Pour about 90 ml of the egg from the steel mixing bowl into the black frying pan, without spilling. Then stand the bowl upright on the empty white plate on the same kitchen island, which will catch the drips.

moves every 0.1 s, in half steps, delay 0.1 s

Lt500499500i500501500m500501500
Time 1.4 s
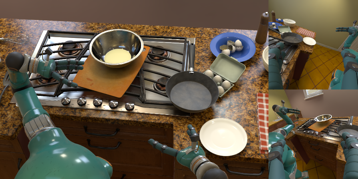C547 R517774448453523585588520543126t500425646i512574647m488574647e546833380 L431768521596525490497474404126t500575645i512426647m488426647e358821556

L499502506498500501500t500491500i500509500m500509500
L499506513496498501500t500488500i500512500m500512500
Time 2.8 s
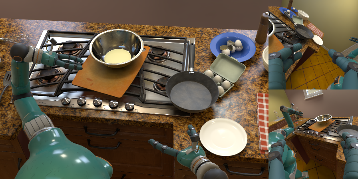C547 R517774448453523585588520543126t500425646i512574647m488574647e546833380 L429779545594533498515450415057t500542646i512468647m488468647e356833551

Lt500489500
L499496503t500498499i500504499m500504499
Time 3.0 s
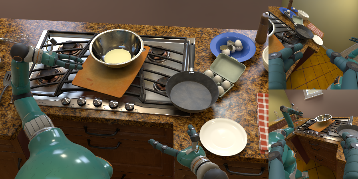C547 R517774448453523585588520543126t500425646i512574647m488574647e546832380 L429778545595533498515450415050t500536646i512469647m488469647e356833551

L501488502t500498499i500504499m500504499
R498500501 L501484502t500499499
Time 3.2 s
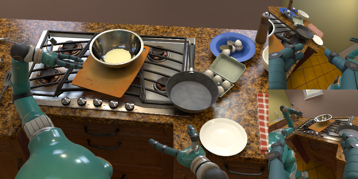C547 R517774448453523585588520543126t500425646i512574647m488574647e546832380 L429778545595533498515449415047t500535646i512471647m488471647e356833552

L503486501
hold
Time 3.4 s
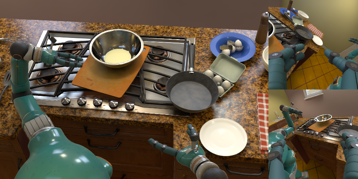C547 R517774448453523585588520543126t500425646i512574647m488574647e546832380 L429776545595532498515449415044t500534645i512472646m488472646e356831552

hold
hold
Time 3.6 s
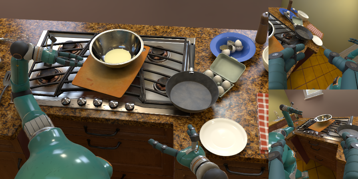C547 R517774448453523585588520543126t500425646i512574647m488574647e546832380 L429776545595532498515449415043t500533645i512473646m488473646e356830552

hold
R500500500 L500496500t500498501i500497501m500497501
L503488501
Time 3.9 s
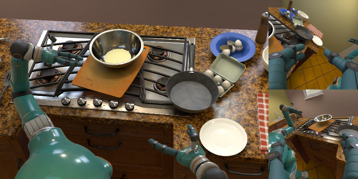C547 R517774448453523585588520543126t500425646i512574647m488574647e546833380 L429776545595532498515449415043t500533645i512473646m488473646e356830552

L505478504
L504472509498500501500t500499500i500499500m500499500
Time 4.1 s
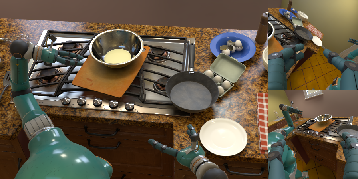C547 R517774448453523585588520543126t500425646i512574647m488574647e546832380 L430774545595532498515449415044t500532646i512471647m488471647e356829553

L503470519494496502500
L504474534489494502500
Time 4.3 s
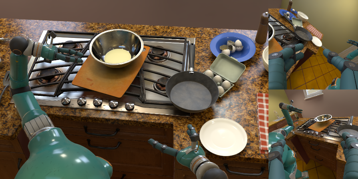C547 R517774448453523585588520543126t500425646i512574647m488574647e546832380 L430770547594533498516449416044t500532646i512470647m488470647e356825554

L502484552485490506500
L498494569480486506500
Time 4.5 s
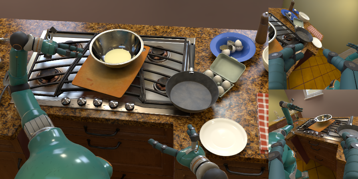C547 R517774448453523585588520543126t500425646i512574647m488574647e546832380 L431768553594535499520443420044t500531646i512470647m488470647e355820554

L497506584474484508500
L496514594470482509500
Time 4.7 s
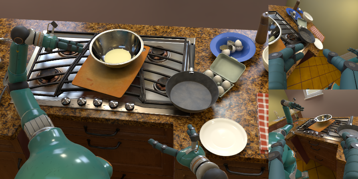C547 R517774448453523585588520543126t500425646i512574647m488574647e546832380 L430768562593538501526437427044t500531646i512470647m488470647e354818554

L495520595470480509500
L494524594471480510500
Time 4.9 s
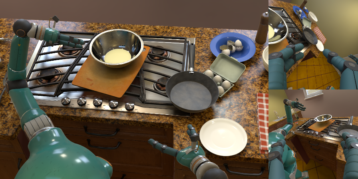C547 R517774448453523585588520543126t500425646i512574647m488574647e546832380 L430770573591541503533430437044t500531646i512470647m488470647e353816554

L492530592471480510500
L491538590471480510500
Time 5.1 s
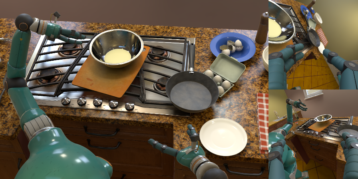C547 R517774448453523585588520543126t500425646i512574647m488574647e546832380 L429773583589545504541425448044t500531646i512470647m488470647e353814554

L488550586472482509500
L486560582472482509500
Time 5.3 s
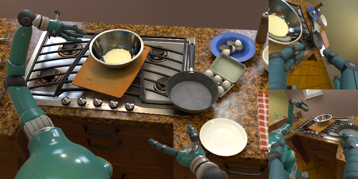C547 R517774448453523585588520543126t500425646i512574647m488574647e546832380 L428777590588548505545422457044t500531646i512470647m488470647e353813554

L485566581472482509500
L484568576474482508500
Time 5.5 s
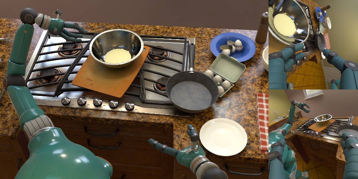C547 R517774448453523585588520543126t500425646i512574647m488574647e546832380 L426786602585552505551419472044t500531646i512470647m488470647e353812554

L485572571476484507500
L487574567477486509500
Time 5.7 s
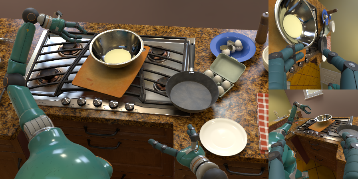C547 R517774448453523585588520543126t500425646i512574647m488574647e546832380 L424794610584555505555418483044t500531646i512470647m488470647e353812554

L488574557478486507500
L490572546482488505500
